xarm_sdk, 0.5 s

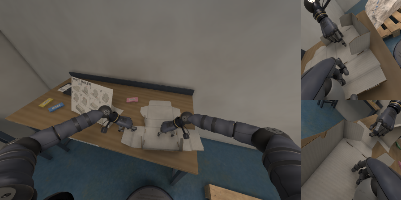R 477 -64 816, 1 -1 -100, -4 100 -1, 52, tips 15 3 124, 15 96 125, 6 44 74, -10 41 65, -21 39 59. L 463 198 850, 1 2 -100, -12 99 2, 30, tips 16 -15 107, 16 -78 107, 6 -44 74, -10 -40 66, -22 -39 60. Base. Head 6 43. Camera 126 10 1480, 73 7 -68, 10 -100 0
right.set_servo_cartesian([477.3, -63.7, 816.0, -179.6, 0.7, -177.6])
right.set_gripper_position(464)
right.move_thumb(14.6, 2.5, 124.1)
right.move_index(14.9, 96.2, 124.9)
right.move_middle(6.1, 43.8, 73.6)
right.move_ring(-9.6, 40.8, 65.1)
right.move_little(-21.5, 39.1, 59.0)
left.set_servo_cartesian([462.6, 197.7, 849.7, 179.1, 0.4, -172.9])
left.set_gripper_position(269)
left.move_thumb(15.9, -15.3, 107.3)
left.move_index(16.0, -77.7, 107.4)
left.move_middle(5.9, -43.6, 74.2)
left.move_ring(-10.1, -40.0, 65.9)
left.move_little(-21.7, -39.3, 59.8)
base.move(0.0, 0.0, 0.0)
head.move(5.7, 43.5)

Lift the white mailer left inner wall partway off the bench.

right.set_servo_cartesian([476.0, -71.5, 791.9, -176.7, -0.1, -177.8])
right.move_thumb(14.8, 1.6, 124.3)
right.move_index(15.0, 91.9, 125.7)
right.move_middle(6.1, 43.8, 73.7)
right.move_ring(-9.6, 40.8, 64.7)
right.move_little(-21.3, 39.1, 59.1)
left.set_servo_cartesian([463.5, 222.7, 830.8, 185.9, 0.1, -172.5])
left.set_gripper_position(257)
left.move_thumb(15.7, -16.0, 106.3)
left.move_index(16.0, -77.8, 107.4)
left.move_middle(6.0, -43.6, 73.7)
left.move_ring(-10.2, -40.2, 65.8)
left.move_little(-21.1, -39.5, 59.5)
